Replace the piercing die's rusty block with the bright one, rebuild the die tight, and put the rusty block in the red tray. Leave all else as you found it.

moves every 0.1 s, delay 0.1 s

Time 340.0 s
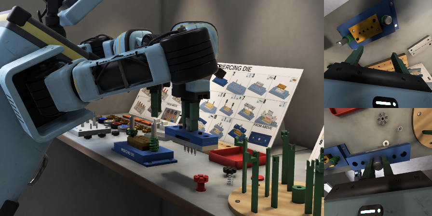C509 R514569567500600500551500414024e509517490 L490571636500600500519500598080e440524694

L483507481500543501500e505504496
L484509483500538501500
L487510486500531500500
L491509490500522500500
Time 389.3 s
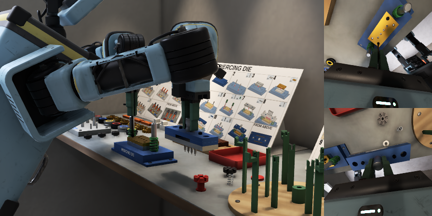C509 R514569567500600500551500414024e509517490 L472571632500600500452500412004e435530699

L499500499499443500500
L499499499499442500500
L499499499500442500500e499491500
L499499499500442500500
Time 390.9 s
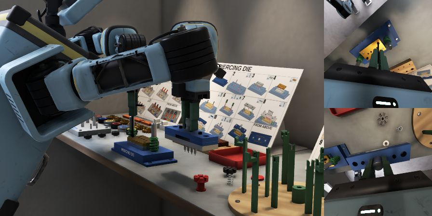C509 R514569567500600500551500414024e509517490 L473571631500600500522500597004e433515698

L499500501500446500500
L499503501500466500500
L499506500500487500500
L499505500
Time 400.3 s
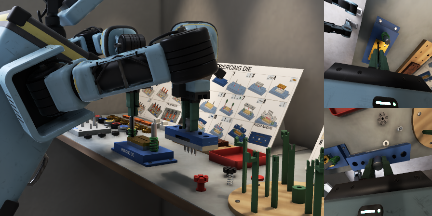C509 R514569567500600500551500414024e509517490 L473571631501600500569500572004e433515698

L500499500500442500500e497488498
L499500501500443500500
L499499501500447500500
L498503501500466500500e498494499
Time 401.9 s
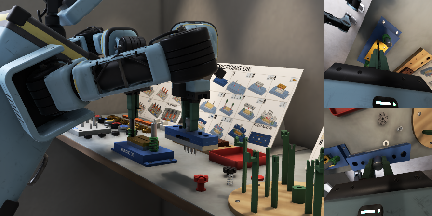C509 R514569567500600500551500414024e509517490 L473573631500600500572500570004e433516698

L498500500500557500500
L498500500500558500500
L498500500500558500500e501508502
L498500501500558500500
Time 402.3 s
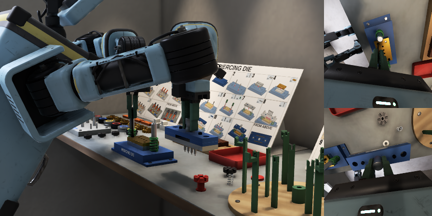C509 R514569567500600500551500414024e509517490 L472573631500600500600500492004e434520699

L498500501500557500500
L498500501500557500500e500507502
L499500501500558500500
L499500501501558500500
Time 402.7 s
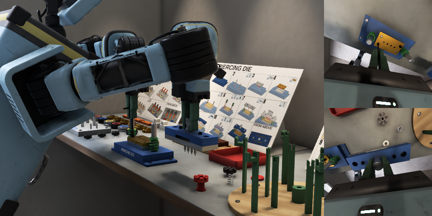C509 R514569567500600500551500414024e509517490 L472573631500600499560500420004e434524699

L499500501501557500500e501506501
L499500501500558500500
L499500501500558500500
L500500501500553500500
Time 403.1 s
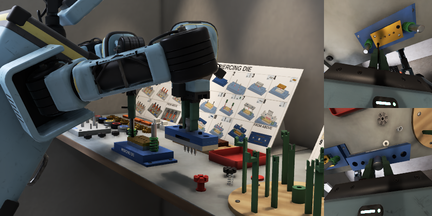C509 R514569567500600500551500414024e509517490 L472573632500600500478500403004e435527699

L499497501500534500500e500500500
L499494501500509500500
L499494500500477499500
L499497499500453499500
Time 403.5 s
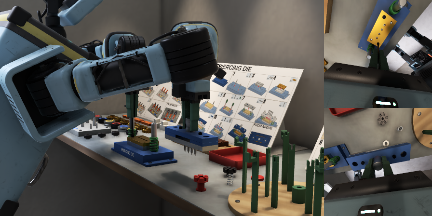C509 R514569567500600500551500414024e509517490 L472572632500600500434500425004e435528699

L498500499500443500500e500492499
L499500499500441500500
L499499499500440500500e498490500
L499499499499440500500
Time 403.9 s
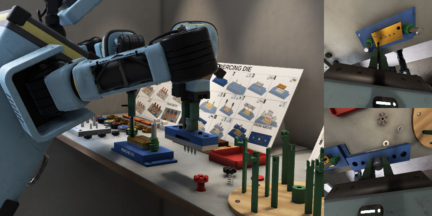C509 R514569567500600500551500414024e509517490 L472572632500600500505500400004e434525699

L500499499499440500500
L500500499500441500500e499489498
L500500499500440500500
L500499499500440500500
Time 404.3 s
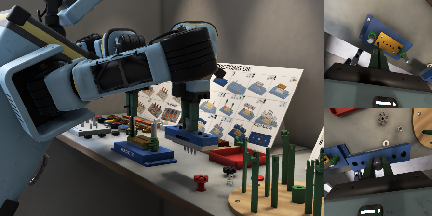C509 R514569567500600500551500414024e509517490 L472572631500600500581500441004e434521699

L500499500500440500500e498491499
L500500500500440500500
L500499500500440499500e498488497
L500499500500440499500
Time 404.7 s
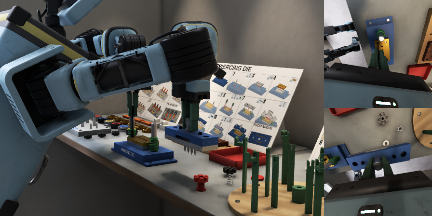C509 R514569567500600500551500414024e509517490 L473572631500600500597500526004e433517698

L500499501500441500500e497488498
L500500501500441500500
L499500501500440500500
L499499501500440500500e496487498
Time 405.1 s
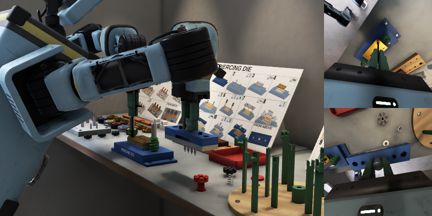C509 R514569567500600500551500414024e509517490 L473572632500600500542500591004e432512697

L499499502500440500500
L499499501500440500500
L498500500500440500500e495486497
L498500500500440500500
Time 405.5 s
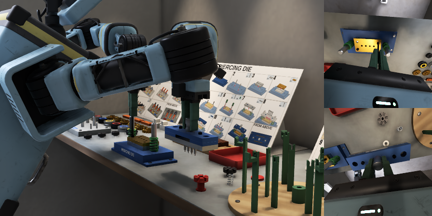C509 R514569567500600500551500414024e509517490 L473572632500600500455500589004e431507696

L498499501500440500500
L498500501500444500500e496485494
L499503500500465500500
L499505500500487500500
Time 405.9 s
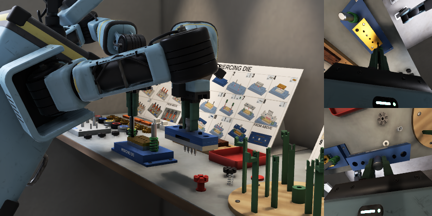C509 R514569567500600500551500414024e509517490 L473572632500600500403500524004e429501694

L499505500
hold
hold
L499500500500523500500
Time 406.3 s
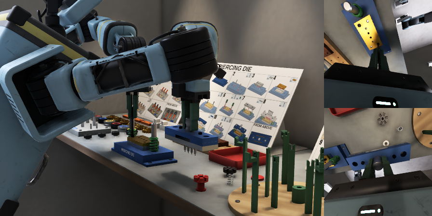C509 R514569567500600500551500414024e509517490 L473573632500600500401500512004e429500694

L500501500500547500500
L500501499500556500500
L500501499499556500500e503512504
L500501499499557500500
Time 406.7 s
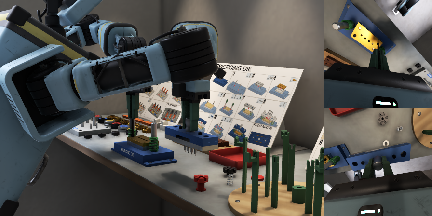C509 R514569567500600500551500414024e509517490 L473573632500600501421500562004e430505695

L499501499499557500500
L499500499500557500500
L499500499500556500500e503511503
L499500499500556500500
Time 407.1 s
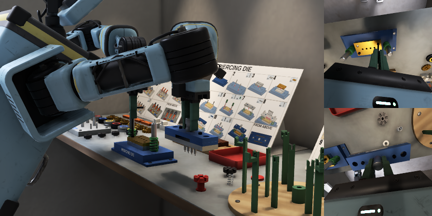C509 R514569567500600500551500414024e509517490 L473573632500600500494500600004e432510697

L499500499499556500500e502511503
L499500499499557500500
L498500499500555500500e501509503
L498500500500544500500
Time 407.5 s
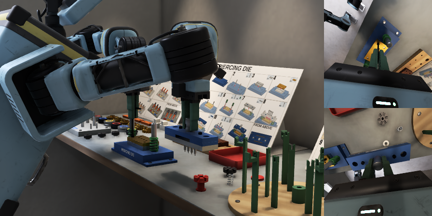C509 R514569567500600500551500414024e509517490 L473573631500600500570500572004e433515698

L499500500500534500500
L499500500500528500500
L499500500500527500500
L499500500500527500500e500502501
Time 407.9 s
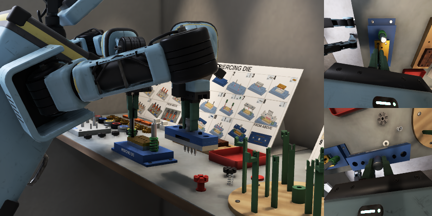C509 R514569567500600500551500414024e509517490 L473573631500600500597500524004e433517698

L499500500500526500500
L499500500500526500500
L499500500500527500500
L499500500500527499500
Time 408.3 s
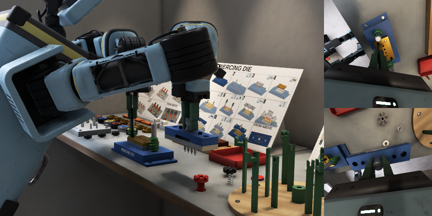C509 R514569567500600500551500414024e509517490 L472573631500600500599500484004e434519698

L498500500500527499500
L499500500500527500500e499501502
L499500500500527500500
L499500500500527500500
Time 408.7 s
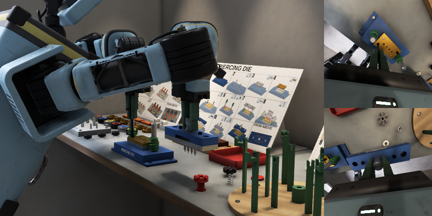C509 R514569567500600500551500414024e509517490 L472573631500600500585500447004e434521699

L499500500500526499500
L499500500500521499500
L499500500500514499500
L499500500500496500500
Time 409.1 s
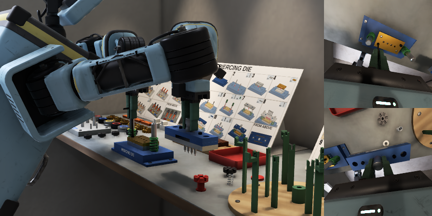C509 R514569567500600500551500414024e509517490 L472573631500600500561500421004e434522699

hold
hold
hold
hold
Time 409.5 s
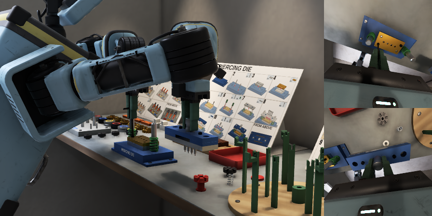C509 R514569567500600500551500414024e509517490 L472573631500600500564500423004e434523699

L499497500
L500495499500497500500
L501493499500489500500
L502493498500481500500
L503493497500471500500
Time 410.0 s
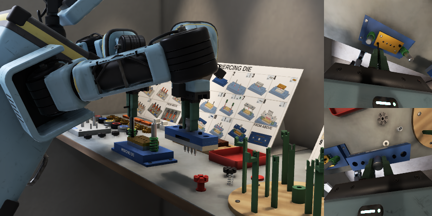C509 R514569567500600500551500414024e509517490 L473572631500600500569500427004e435522698

L504495496500462499500e502488494
L505496495500456499500e502487494
L506497494500454500500e503489494
L506497494500453500500e504491493
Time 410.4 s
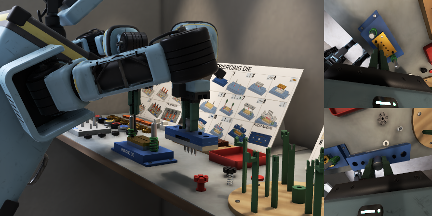C509 R514569567500600500551500414024e509517490 L475570629500600500596500472004e435517696

L506498495500453499500e503489492
L506497495500453499500
L505497495500453500500
L506497495500453500500
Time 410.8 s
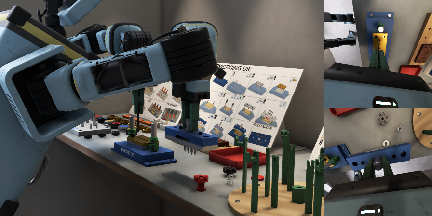C509 R514569567500600500551500414024e509517490 L478569627500600500592500540004e437513693

L506498495500453500500
L506497494500452499500e502487491
L506497495500453499500e501486491
L505497495500453500500e501487491
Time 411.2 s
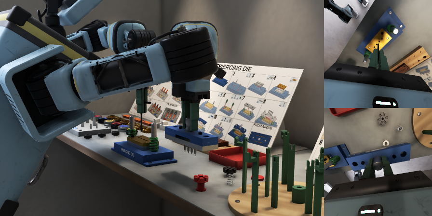C509 R514569567500600500551500414024e509517490 L481568625500600500544500590004e438509690

L505498495500453500500e501488491
L506497495500453500500e501488491
L506497494500453500500e502489490
L506498494500453500500e501487489
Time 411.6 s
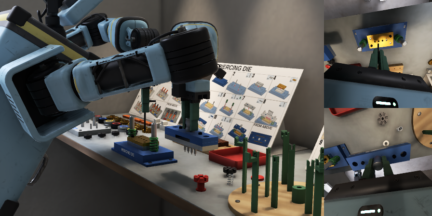C509 R514569567500600500551500414024e509517490 L483567623500600500475500597004e439503686

L505498495500453499500
L506497495500452499500
L505497495500453500500
L505498495500458500500
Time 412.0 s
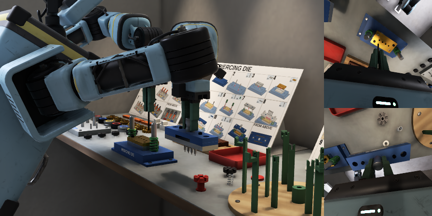C509 R514569567500600500551500414024e509517490 L486566620500600500418500558004e439498681

L504499496500465500500
L502500497500476500500
L501500499500485500500
hold
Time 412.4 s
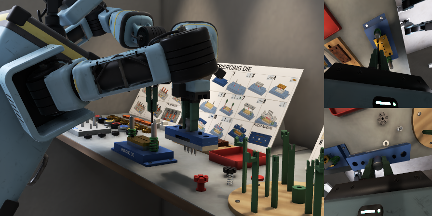C509 R514569567500600500551500414024e509517490 L488566619500600500400500510004e440494677

L499500500500498500500
hold
hold
hold
hold
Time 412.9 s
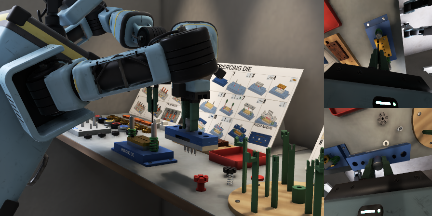C509 R514569567500600500551500414024e509517490 L489566619500600500400500504004e440494676

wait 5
L500503500
L500507500
L499509500
L499509500500501500500
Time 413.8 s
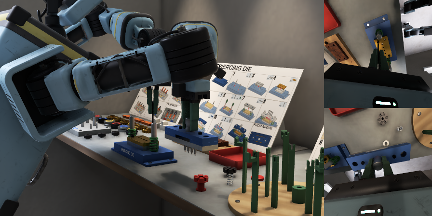C509 R514569567500600500551500414024e509517490 L489568619500600500400500504004e440495676

L499507500
L499505500
L499503500
L499503500
